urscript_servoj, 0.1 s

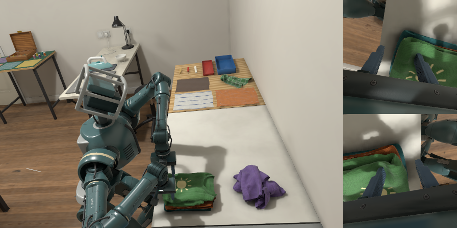R joints 91 79 -80 136 -71 86 -34, 296 -235 76, -5 26 -96, -100 -4 4, 60. L joints 130 -6 -112 104 131 -54 3, 291 -112 77, -4 -11 -99, 100 5 -5, 60. Torso joints 253. Base. Camera 503 -1007 950, -13 85 -51, 99 7 -14
servoj([1.5911, 1.3731, -1.3951, 2.3684, -1.2452, 1.5071, -0.5991]) # right
rq_move(117) # right
servoj([2.2619, -0.0998, -1.9497, 1.8116, 2.2781, -0.9500, 0.0507]) # left
rq_move(116) # left
set_torso([0.253])
set_base([0.000, 0.000, 0.0000])

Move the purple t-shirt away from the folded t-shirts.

servoj([1.6154, 1.3586, -1.3716, 2.3507, -1.1928, 1.5486, -0.5872]) # right
servoj([2.2613, -0.0799, -1.9203, 1.7983, 2.3039, -0.9939, 0.0350]) # left
